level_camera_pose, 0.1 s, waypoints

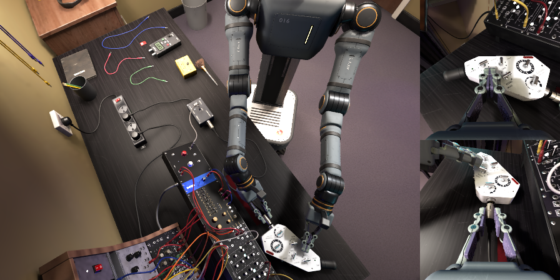R 136 890 74, 45 57 -68, -81 -5 -58, 17. L 262 871 -27, -32 50 -81, -93 0 37, 0. Camera 920, -7 92 39, 100 7 0
R534723269545557432419495442017 L565718243468550419407500537000

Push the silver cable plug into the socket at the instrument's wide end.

R534723268546557432419496442000 L566722243469553421407500537000
